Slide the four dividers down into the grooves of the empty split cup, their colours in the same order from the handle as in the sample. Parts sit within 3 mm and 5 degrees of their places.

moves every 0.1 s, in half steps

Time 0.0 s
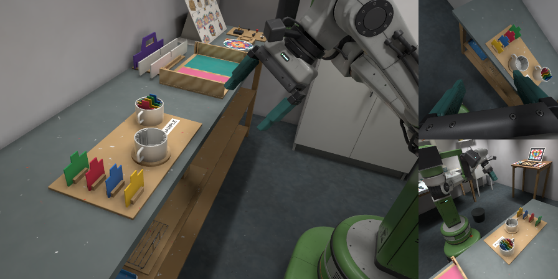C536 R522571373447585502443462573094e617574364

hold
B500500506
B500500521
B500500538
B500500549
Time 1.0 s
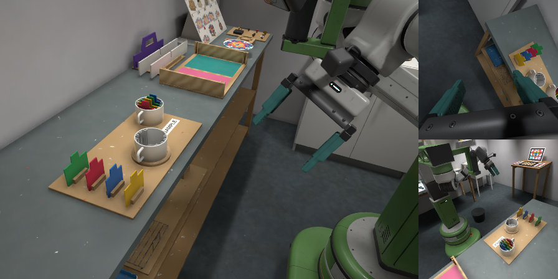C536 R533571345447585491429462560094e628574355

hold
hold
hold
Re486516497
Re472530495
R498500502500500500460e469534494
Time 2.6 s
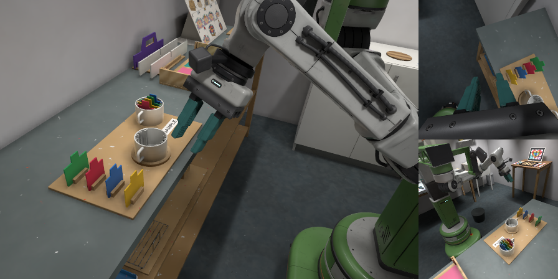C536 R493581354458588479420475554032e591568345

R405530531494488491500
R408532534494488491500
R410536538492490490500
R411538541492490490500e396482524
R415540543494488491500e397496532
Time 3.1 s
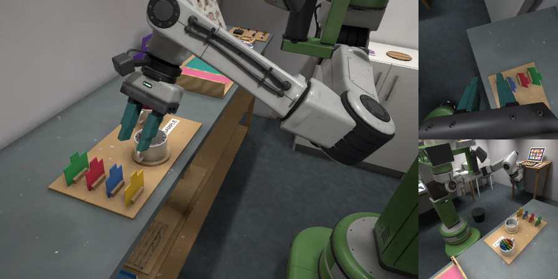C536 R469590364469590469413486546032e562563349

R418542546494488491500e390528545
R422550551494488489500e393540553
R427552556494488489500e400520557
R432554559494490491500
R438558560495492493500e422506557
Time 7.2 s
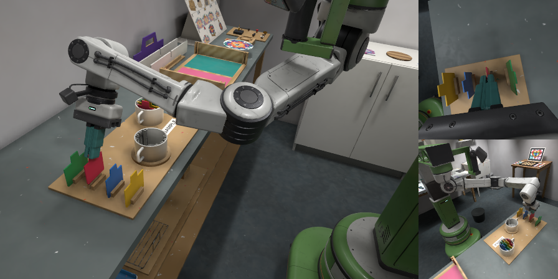C536 R440620390484591461407500537002e522575374

R505434507500528500500
R508434514500550500500e527462466
R516440521500566500500e538478460
R527448531500574500500e544496461
R536462539502578500500
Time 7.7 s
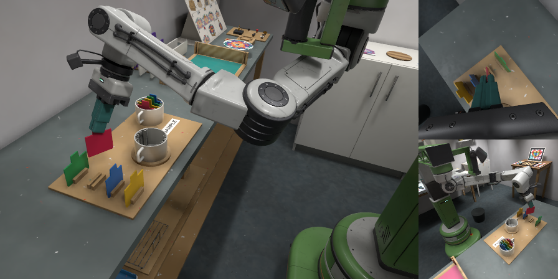C536 R445604396466590474438500579002e529569366

R543474544500578498500
R548486549500578498500
R549494552500578500500
R551500552502578500500
R553502553502576498500
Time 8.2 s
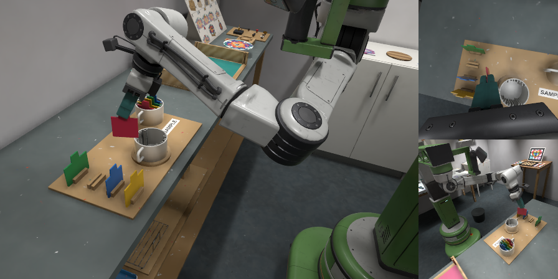C536 R458602409457590502506500600002e542573358

R554506551500564498500
R551512544500548500500
R537524533500528500500
R521534518
R511534508500502498500e510518500
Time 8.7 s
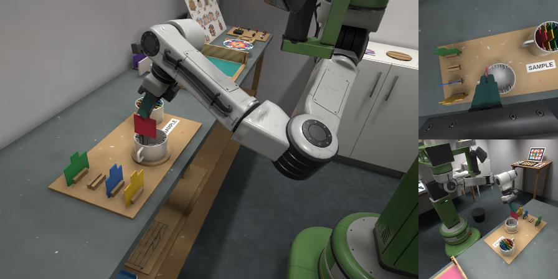C536 R467607418460590515535500594002e548580357

R504526503e509510498
R500514500
R500504500
hold
hold
R500504500
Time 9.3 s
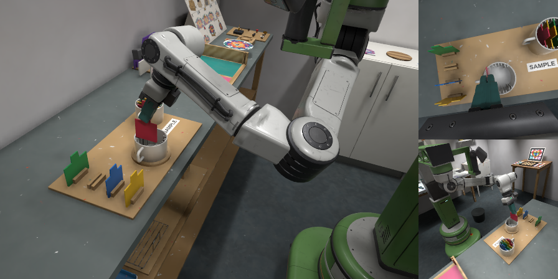C536 R467610418460591515535500594002e549581357

R500508500
R500512500
R500514500
R500520500
R500528500
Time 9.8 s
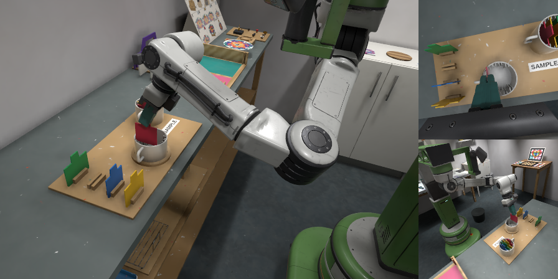C536 R467614418460591515535500594002e550584357

R500538500
R500546500
R500542500
R500536500
R500524500
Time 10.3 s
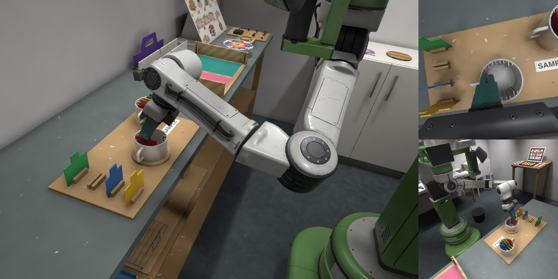C536 R467624418460591515535500594002e552590358

R500516500
hold
hold
R502500500500500500510
R502500500500500500507
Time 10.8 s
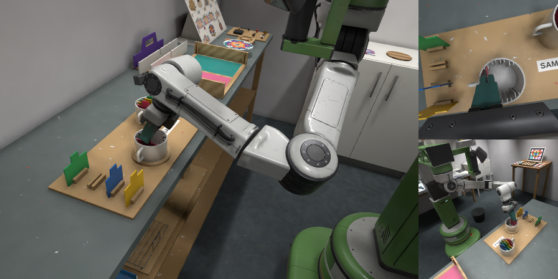C536 R467626418460591515535500594002e553591358

R500500500
hold
hold
hold
hold
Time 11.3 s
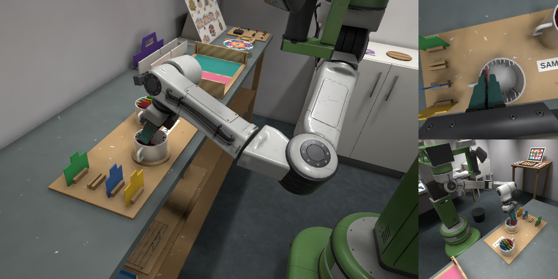C536 R467626418460591515535500594008e553591358

hold
hold
R500486500
R500472500500500500524
R501458496500496500500
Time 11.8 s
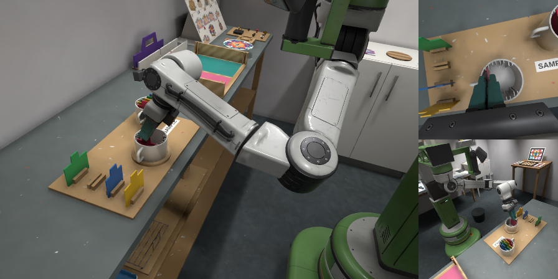C536 R467623418460591515535500594008e552590358

R499452492500490500500
R498454477500472500500
R497464461500450498500
R495476448500434498500
R496486444500426500500
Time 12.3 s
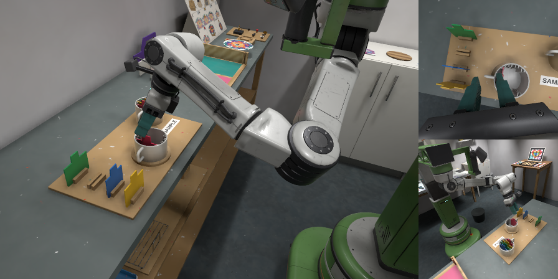C536 R466613409459591499496499600032e550583357

R496494442500424500500
R497496440500424498500
R499498441500422498500e479472502
R500500443500422498500e478440496
R502500443500424498500e478428496
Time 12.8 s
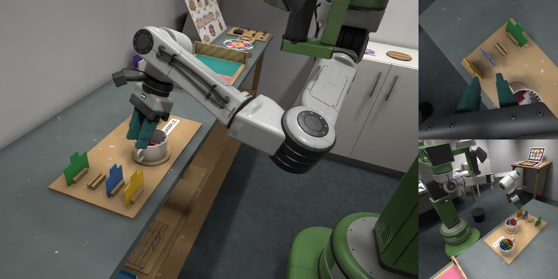C536 R466613393471592473432500573032e546576357

R502502443500426498500e480446500
R502508445500434500500
R501514449500448500500e491492504
R501518464500470500500e500496500
R500520480500488500500
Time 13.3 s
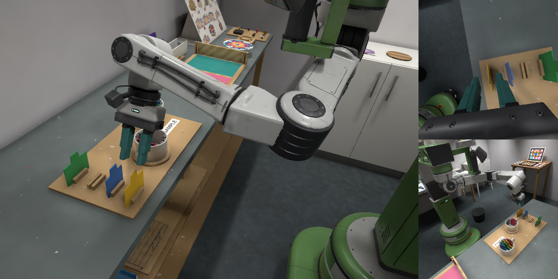C536 R466616381486592463406500535032e543569357

R499514492
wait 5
R500500502
hold
hold
hold
R500514500e500492498
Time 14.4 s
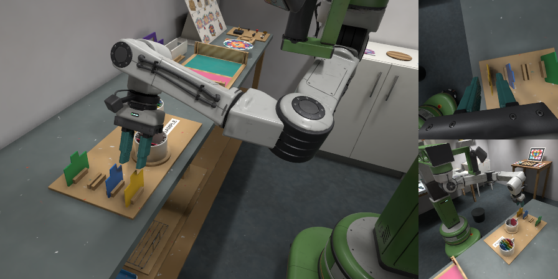C536 R466617380486592463406500535032e543570357

R500528500500500500484
R500536498
R500536500
R502530500
R502520500
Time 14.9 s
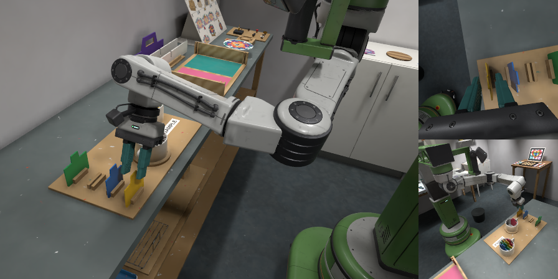C536 R466626380486592463406500535025e544573357

R500510500
hold
hold
R500500500500500500484
hold
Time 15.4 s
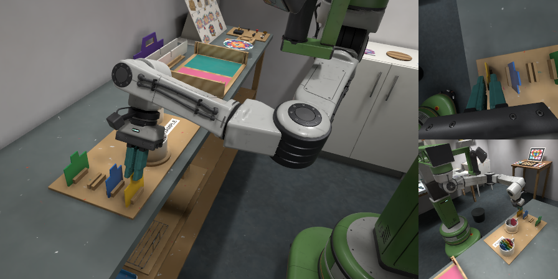C536 R466627380486592463406500535007e544574357

hold
hold
hold
hold
hold
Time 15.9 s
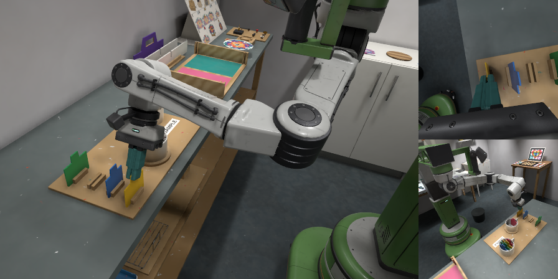C536 R466627380486592463406500535002e544574357

hold
hold
hold
hold
R502484500
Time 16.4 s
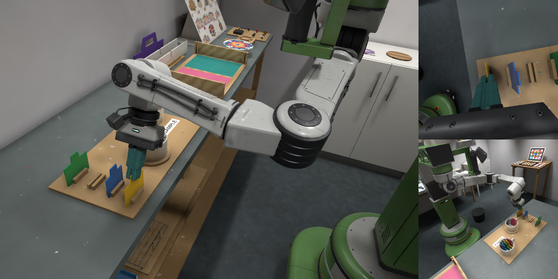C536 R466627380486592463406500535002e544574357

R502468500
R500452502500504500500
R497440504500510500500
R498434510500530500500e509486494
R499434518500550500500e518496491
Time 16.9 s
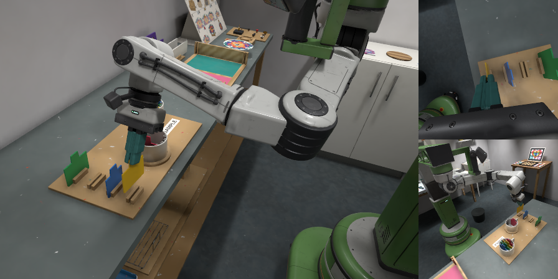C536 R466615381482592465410500545002e545569356

R500440535500566500500e520496489
R500448547500574500500
R502460557500578500500
R504474568500578500500
R505488574500578500500
